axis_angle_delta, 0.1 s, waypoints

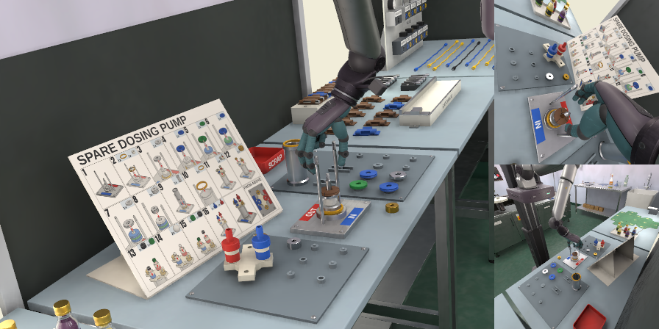R 487 3 931, 3 -2 -100, 71 70 0, 52, tips 15 14 125, 24 80 126, 6 80 125, -10 41 66, -22 39 59. Base. Camera -12 1119 1369, 50 -80 -32, -86 -49 -13

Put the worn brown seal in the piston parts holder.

position: 0.0 0.0 -3.4; rotation: 0.63 -0.45 0.63 0.2; gripper: 5.1; thumb: 0.0 0.0 0.0; index: 0.0 0.0 0.0; middle: 0.0 0.0 0.0; ring: 0.0 0.0 0.0; little: 0.0 0.0 0.0
base: 0.0 0.0 0.0
